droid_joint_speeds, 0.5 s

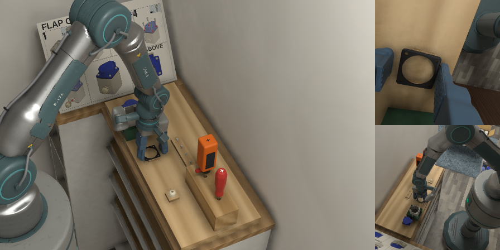R joints -12 46 115 5 26 -74, 470 101 44, -12 2 -99, -98 16 12, 58. Torso joints 331. Base. Camera -154 -936 1503, 41 54 -74, 82 -57 4

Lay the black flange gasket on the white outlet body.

[0.00, -0.02, 0.01, 0.00, 0.02, 0.00, 0.59, 0.000, 0.000, 0.000, 0.000]
